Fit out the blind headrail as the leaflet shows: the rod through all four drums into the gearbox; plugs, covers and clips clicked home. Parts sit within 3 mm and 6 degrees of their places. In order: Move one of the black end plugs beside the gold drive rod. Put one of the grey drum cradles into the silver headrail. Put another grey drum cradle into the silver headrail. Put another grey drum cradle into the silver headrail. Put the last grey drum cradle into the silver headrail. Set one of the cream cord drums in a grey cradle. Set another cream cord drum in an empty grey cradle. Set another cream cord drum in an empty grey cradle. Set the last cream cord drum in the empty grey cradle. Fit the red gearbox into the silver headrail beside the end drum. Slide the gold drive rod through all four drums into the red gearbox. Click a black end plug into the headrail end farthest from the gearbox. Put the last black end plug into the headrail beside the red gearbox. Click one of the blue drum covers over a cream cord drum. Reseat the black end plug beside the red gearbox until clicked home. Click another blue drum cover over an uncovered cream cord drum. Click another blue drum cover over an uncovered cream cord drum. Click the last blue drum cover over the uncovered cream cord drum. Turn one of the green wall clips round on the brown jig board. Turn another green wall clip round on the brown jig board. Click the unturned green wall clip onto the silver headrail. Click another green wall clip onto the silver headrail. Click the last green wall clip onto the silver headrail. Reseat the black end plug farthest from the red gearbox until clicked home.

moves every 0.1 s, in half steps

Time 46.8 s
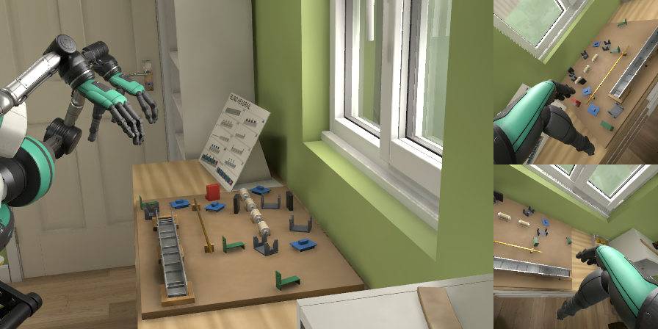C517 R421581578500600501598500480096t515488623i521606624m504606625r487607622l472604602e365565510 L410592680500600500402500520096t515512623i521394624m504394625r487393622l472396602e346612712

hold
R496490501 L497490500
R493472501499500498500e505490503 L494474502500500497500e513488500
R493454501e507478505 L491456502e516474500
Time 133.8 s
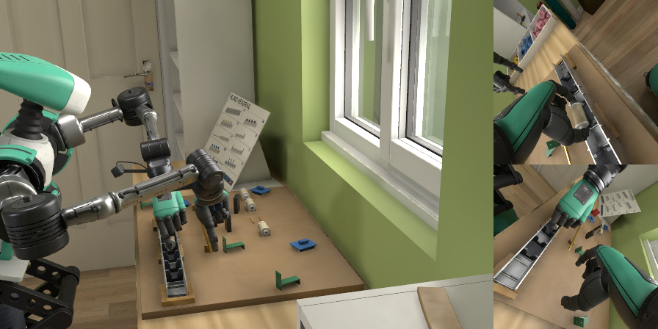C517 R474634555515599503482500598044t515506625i515587625m506544574r490540566l479539560e405595487 L445648589511597520481482597033t515487624i515423625m506455563r490458556l478458551e413584683

hold
hold
L500500500497500500500
L500502497
L502506496497500500500
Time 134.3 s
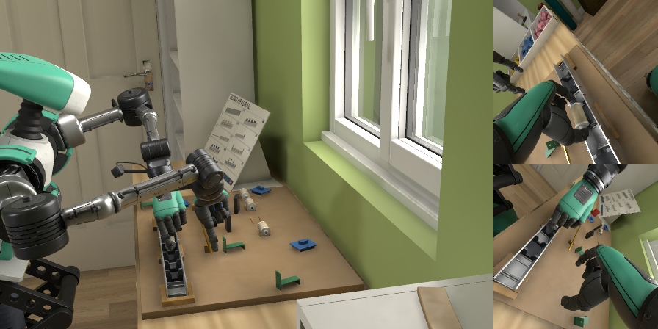C517 R474634555515599503482500598044t515506625i515587625m506544574r490540566l479539560e405595487 L445649589511598519481483597033t515487624i515423625m506455563r490458556l478458551e413585684

L500508497497500500500
L500510500
L500510500
L500510500
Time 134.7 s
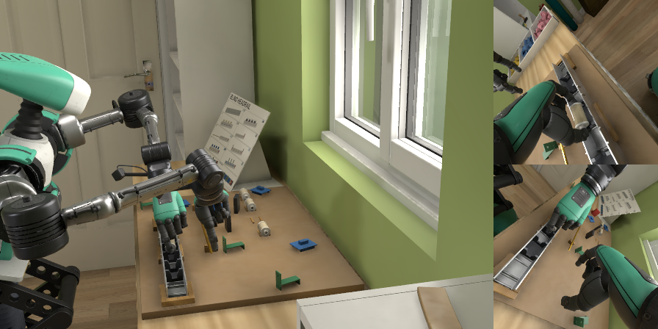C517 R474634555515599503482500598044t515506625i515587625m506544574r490540566l479539560e405595487 L445651589511598518481485597033t515487624i515423625m506455563r490458556l478458551e413586684

L500506497
L499506498494500499500
L498508501483500495500e491510527
L499510506478500495500
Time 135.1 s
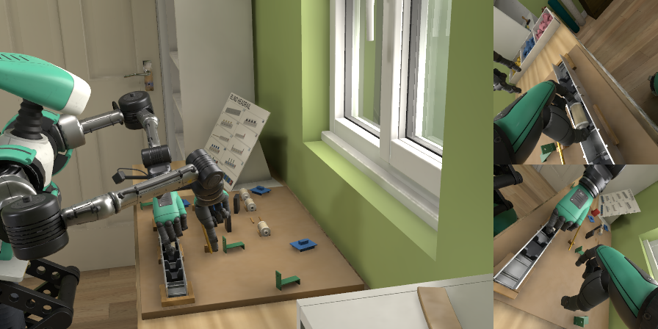C517 R474634555515599503482500598044t515506625i515587625m506544574r490540566l479539560e405595487 L445653588513598513481490598033t515487624i515423625m506455563r490458556l478458551e412588686

L498510507481500495500
L498510504485500497500
L498510501492500499500
L498512501496500501500
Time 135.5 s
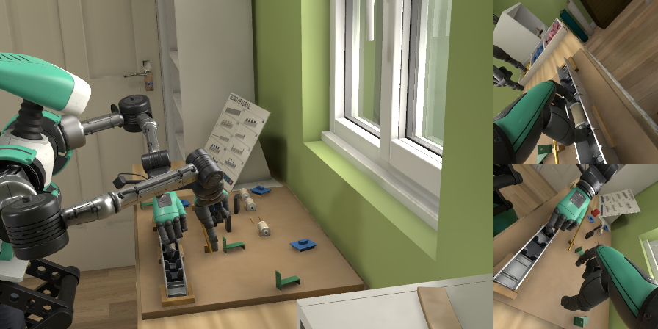C517 R474634555515599503482500598044t515506625i515587625m506544574r490540566l479539560e405596487 L445655589515599502481501598033t515487624i515423625m506455563r490458556l478458551e411591691

L498512501
L500512500
hold
hold
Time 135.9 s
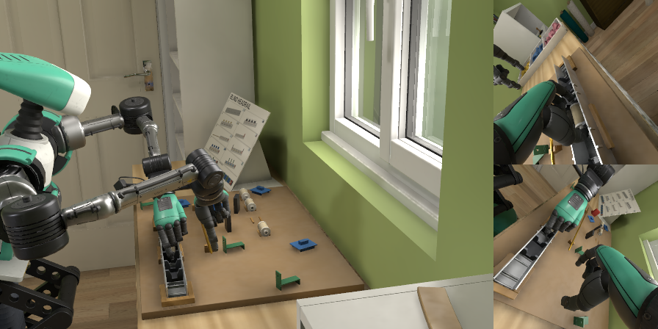C517 R473634555515599503482500598044t515506625i515587625m506544574r490540566l479539560e405596487 L445657589515599501481502598033t515487624i515423625m506455563r490458556l478458551e411593692

R508500519 Lt502489499i501511499r500499499
R518500542 L500500500t501495500i500505500
R528500567 Lt500501500i500499500r500501500
R533498584 Lr500501500
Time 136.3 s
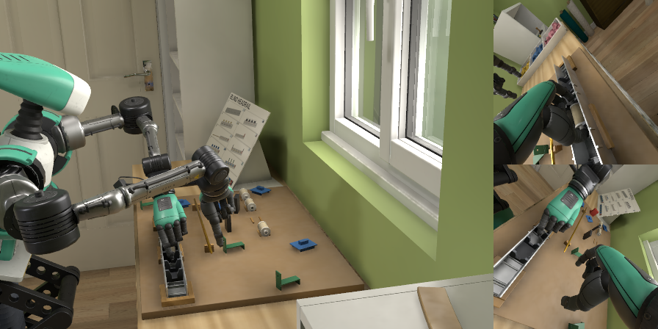C517 R477634563514599503482500598044t515506625i515587625m506544574r490540566l479539560e411594491 L445657589515599501481502598035t515488624i515422626m506455563r490457556l478458551e411593692

R538498597e566480560 Lt500501500i500499500
R541498607e566478570 L500496500t500502500i500498500
R544498611e566482580 L500484500t500504500i500496500
R542498612e560486585 L500472500t500506500i500492500m500501505r500502503l500500503
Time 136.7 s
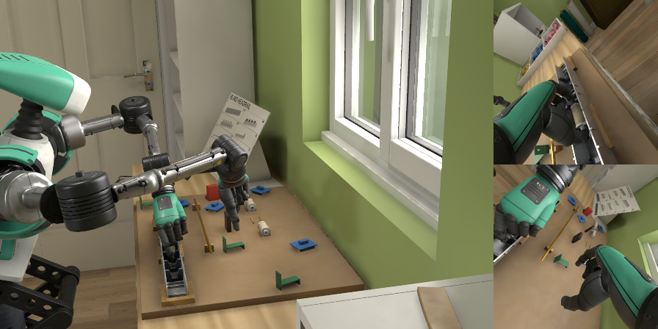C517 R486634585514599503482500598044t515506625i515587625m506544574r490540566l479539560e425590505 L445656589515599501481502598039t515491624i515419625m506455563r490458556l478458551e410592692

R544498611e556490593 L498464501t500503500m500502507r500501506l500501503
R545498612e549492601 L500458503m500501508r500501505l501502506
R545502612 L503454510i500499500m500500506l500501503
R544506611500498497500 L510454523m500500504r500500502l500500503
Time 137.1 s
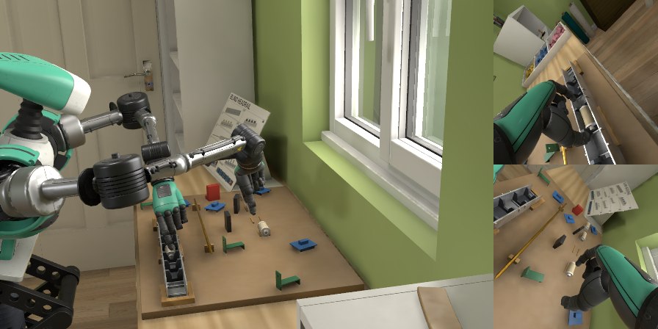C517 R495634608514599503482500598044t515506625i515587625m506544574r490540566l479539560e436589527 L445647590515599501481502598044t515494624i515413626m506457571r490460562l479460556e409589693

R541526603 L521468552m500500503r500500502l500500502
R536544594 L533484581r500500502e465506556
R528560567 L542494605500498500500r500500502
R517564540 L546498617r500500502l500500501
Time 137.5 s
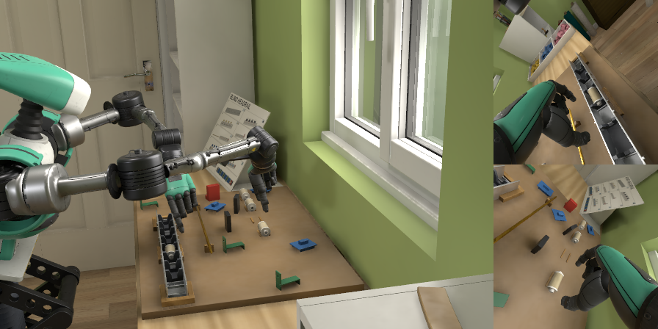C517 R503643627514599503481500598044t515506625i515587625m506544574r490540566l479539560e440595550 L452643605515599501480502598044t515494624i515413626m506457574r490460564l478460558e403590703

R511554517e500524523 L547500618r500500502
R505542506e500514510 L547500618503500500500
R501522502 L546500619l501501501
L547500621e467514529
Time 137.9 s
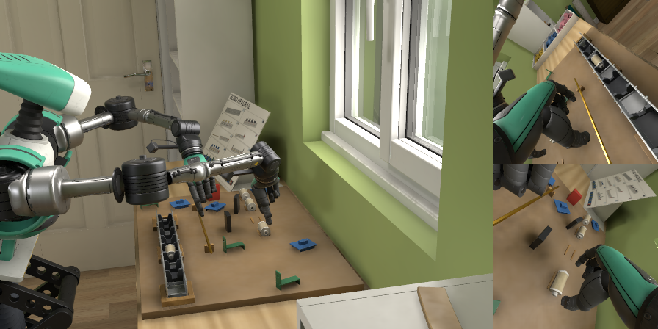C517 R504652630514599503481500598044t515506625i515587625m506544574r490540566l479539560e441599553 L462643630515599501480502598044t515494624i515413626m506457574r490460566l478460559e394596714

L547500621e472508522
L549500620
L547502618503498500500
L549500620
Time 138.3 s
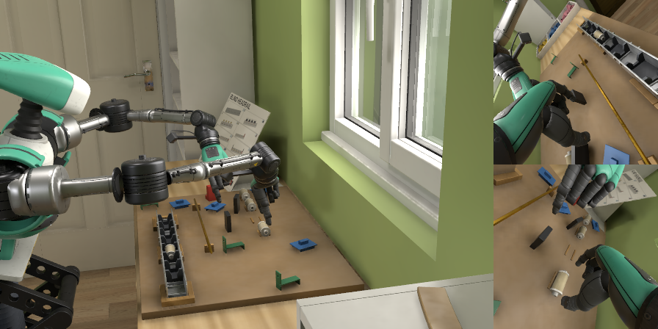C517 R504652630515599503481500598044t515506625i515587625m506544574r490540566l479539560e440599553 L472643656515599502479501598044t515494624i515413626m506457574r490460566l479461560e389598717

L549500620
L547500618e517502489
R499500498 L547500618e524498481
L545500615504498499500e531500475
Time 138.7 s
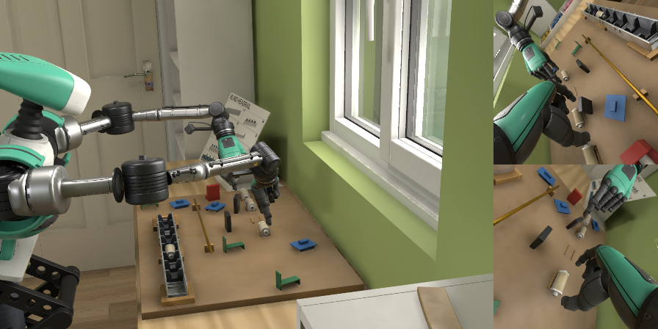C517 R504652630515599503481500598044t515506625i515587625m506544574r490540566l479539560e441599553 L483643681514599502479501598044t515494624i515413626m506457574r490460566l479461560e392600715

L537514596e533506471
L529528572e536510469
L518538542
L508538519
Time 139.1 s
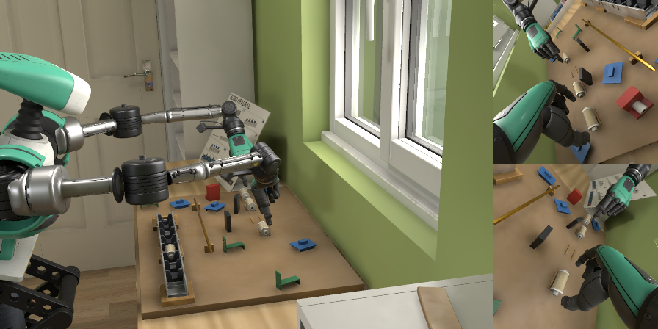C517 R504652629515599503481500598044t515506625i515587625m506544574r490540566l479539560e440599553 L489648697514599502479501598044t515494624i515413626m506457574r490460566l479461560e398602709

L502524506
hold
R500498500
hold
